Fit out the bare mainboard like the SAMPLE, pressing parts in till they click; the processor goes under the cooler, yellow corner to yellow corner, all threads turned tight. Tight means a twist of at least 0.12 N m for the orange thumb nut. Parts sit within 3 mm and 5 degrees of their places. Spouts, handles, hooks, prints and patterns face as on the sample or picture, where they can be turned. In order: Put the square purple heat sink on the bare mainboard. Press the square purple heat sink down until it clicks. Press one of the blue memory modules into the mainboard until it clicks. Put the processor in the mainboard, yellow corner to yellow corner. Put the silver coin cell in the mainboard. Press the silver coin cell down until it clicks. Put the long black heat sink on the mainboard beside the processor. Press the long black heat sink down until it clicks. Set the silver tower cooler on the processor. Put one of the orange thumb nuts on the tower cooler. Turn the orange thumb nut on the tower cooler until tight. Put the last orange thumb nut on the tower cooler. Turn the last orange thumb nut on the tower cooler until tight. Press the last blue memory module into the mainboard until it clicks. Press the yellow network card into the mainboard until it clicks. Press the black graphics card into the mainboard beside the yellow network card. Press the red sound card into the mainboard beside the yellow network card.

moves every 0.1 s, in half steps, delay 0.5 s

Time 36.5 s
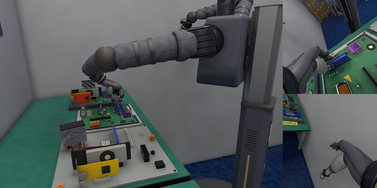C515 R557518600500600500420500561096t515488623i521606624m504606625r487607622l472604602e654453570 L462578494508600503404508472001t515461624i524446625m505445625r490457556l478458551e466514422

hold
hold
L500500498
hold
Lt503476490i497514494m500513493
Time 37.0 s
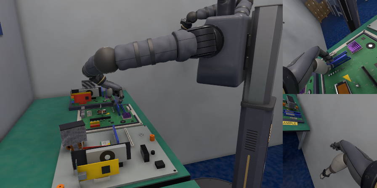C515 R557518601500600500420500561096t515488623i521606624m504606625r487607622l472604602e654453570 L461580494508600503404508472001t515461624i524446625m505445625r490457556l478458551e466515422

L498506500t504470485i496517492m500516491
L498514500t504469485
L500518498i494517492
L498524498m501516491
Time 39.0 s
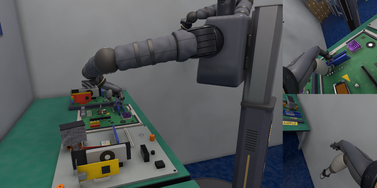C515 R557518600500600500420500561096t515488623i521606624m504606625r487607622l472604602e654453570 L461582494509600503405509472008t516464623i525442625m508442624r490457556l478458551e466515423

L500472500m499500500r500500503
L500468500r500500502l500500502
Lr500500502
L500496500r500500502
L500500500l501500502
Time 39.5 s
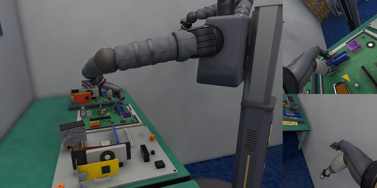C515 R557518600500600500420500561096t515488623i521606624m504606625r487607622l472604602e654453570 L461582494509600503405509472011t516466624i524440625m507440625r490459560l478460554e466515423

Lr500501501
Lt500502501i500497501
Lt499511502i499486503m499507494
Lt499527503i497471503m499518476
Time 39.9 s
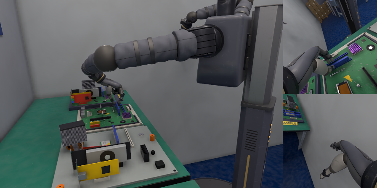C515 R557518600500600500420500561096t515488623i521606624m504606625r487607622l472604602e654453570 L461577494509600503405509472011t515466624i524440625m506440625r490459564l478460557e466513422

Lt500537499i494464498m500517460
Lt501533496i495470495m501507461
Li494483496m501500477
hold
Lm500499496
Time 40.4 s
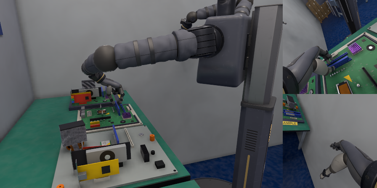C515 R557518600500600500420500561096t515488623i521606624m504606625r487607622l472604602e654453570 L461577494509600503405509472021t515473626i523430628m506445621r490460566l479460559e466513422

hold
L500492498t500488501i500507501
L500480496t500484500i500512501
L501480484500498500500t500486497i500512500
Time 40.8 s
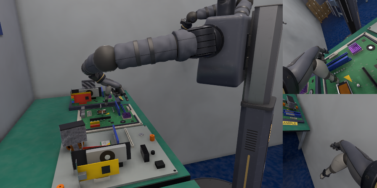C515 R557518600500600500420500561096t515488623i521606624m504606625r487607622l472604602e654453570 L461577494509600503405509472069t515510624i516394624m506458577r490460566l479460559e466513422

L500490462500494500500t500490492i500507498
L499500442500484502500t500488484i500509487
L500506432500472502500t500491487i501512482e517490411
L500508428500462502500e523486405
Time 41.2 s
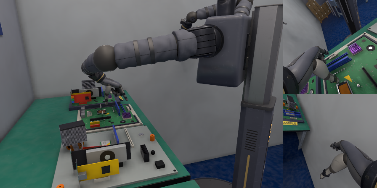C515 R557518601500600500420500561096t515488623i521606624m504606625r487607622l472604602e654453570 L461576494509600503405509472061t515504624i515401626m506457574r490460566l479460559e466513422

L500506426498458502500t500498497
L500508426498456500500t500498499i499501501
L500508426498454500500t501492498i501506499m500500497r500500498l500500498
L500508426498454502500t500500499i500501500m500500501r500500501l500501500
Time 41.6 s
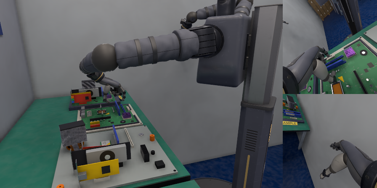C515 R557518601500600500420500561096t515488623i521606624m504606625r487607622l472604602e654453570 L461574485507600503407508463035t516487612i515417618m506457574r490460566l479460559e467511412

L500508426498454502500t500502500i500498499m500500501r500500501
L500508426498454502500l500500501
L500508426498454502500i500499500
L500508426498456500500
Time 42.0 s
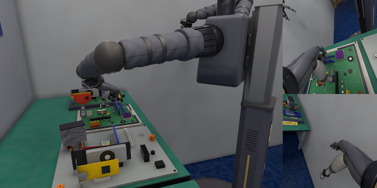C515 R557518601500600500420500561096t515488623i521606624m504606625r487607622l472604602e654452570 L461576468505600504424507435028t516483607i516423608m506457574r490460566l479460559e473509390

L500508426498456500500
L498508428498454500500
L498508428496454500500e565484453
L500510428496456500500e566486459
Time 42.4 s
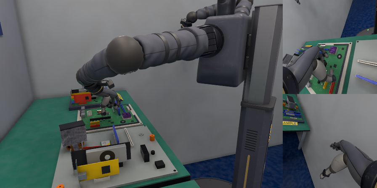C515 R557518600500600500420500561096t515488623i521606624m504606625r487607622l472604602e654452570 L461577452502600504452504412028t516483607i516423607m506457574r490460566l479461559e486506372

L500508428498456502500
L500508428498460500500
L498510432498466500500
L499512442498478500500
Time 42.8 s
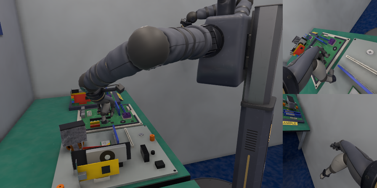C515 R557518600500600500420500561096t515488623i521606624m504606625r487607622l472604602e654452570 L460579435501600503485503401028t516483607i516423607m506457574r490460566l478461559e500501359

L499512452498488500500
L500516468
L499520486
L500518498
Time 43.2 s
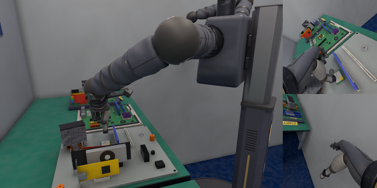C515 R557518600500600500420500561096t515488623i521606624m504606625r487607622l472604602e654453570 L460581419500600501517501402028t516483607i516423607m506457574r490460566l478461559e514498351

hold
hold
hold
hold
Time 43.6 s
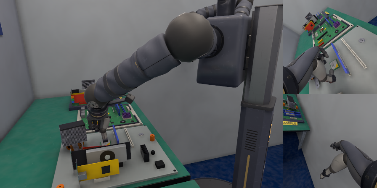C515 R557518600500600500420500561096t515488623i521606624m504606625r487607622l472604602e654453570 L460585410500600500526500403028t516483607i516423607m506457574r490460566l478461559e520496349

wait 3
L498514502
L498526502
L498526502
L500522500
L500512500
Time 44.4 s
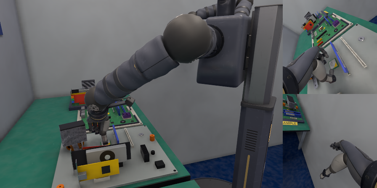C515 R557518600500600500420500561096t515488623i521606624m504606625r487607622l472604602e654453570 L460586410500600500526500403028t516483607i516423607m506457574r490460566l478461559e519497349

hold
hold
hold
Lt500496500i500504501
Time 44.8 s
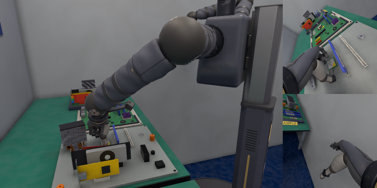C515 R557518600500600500420500561096t515488623i521606624m504606625r487607622l472604602e654453570 L459591410500600500526500403028t516483607i516423607m506457574r490460566l478461559e516498350

Lt501495499i501505500
Lt501495500
Lt501497500i501505500
Li500505500
Lt500501500i499500500
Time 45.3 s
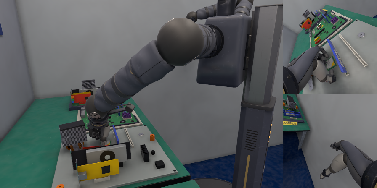C515 R557518600500600500420500561096t515488623i521606624m504606625r487607622l472604602e654453570 L459592410500600500526500403028t516483607i516423607m506457574r490460566l478461559e516498350

Li500501499m500500499r500500499
Lt500497499i501503499m500500497r500500497l500500498
Lt500493498i501507498l501500497
Lm500500497r500500497
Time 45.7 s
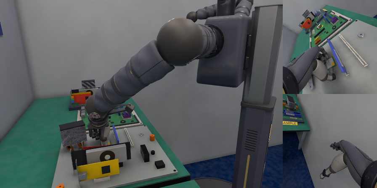C515 R557518600500600500420500561096t515488623i521606624m504606625r487607622l472604602e654453570 L459592410500600500526500403021t517478607i517429608m506457574r490460566l478461559e516498350

Li501508498m500500497r500500497l501499497
Lm500500497r500500497
Lm500500497r500500497l500500498
L500498500m500500497r500500497l500500498
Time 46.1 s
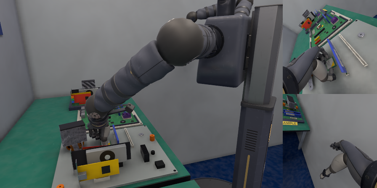C515 R557518600500600500420500561096t515488623i521606624m504606625r487607622l472604602e654453570 L459592410500600500526500403021t517479607i517430607m506456572r490460564l478461558e516498350

L500484500
L500464500m500500497r500499498l500499498
L498442502
L496426508500496500500
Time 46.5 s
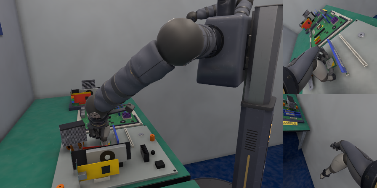C515 R557518600500600500420500561096t515488623i521606624m504606625r487607622l472604602e654453570 L459592410500600500526500403021t517479607i517430608m506456568r490460561l479460555e516498350

L487418523500484500500m500499498r499499499l500499499
L476424539500474500500
L463462556500466498500e471494511
L456510568500464498500r500499499
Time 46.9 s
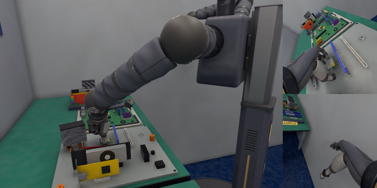C515 R557518600500600500420500561096t515488623i521606624m504606625r487607622l472604602e654453570 L459586410500600500526500403020t517479607i517430608m506456565r490459558l479459552e518497349

L465554556502470500500
L478580535502478502500
L491582516
L500568504500496500500
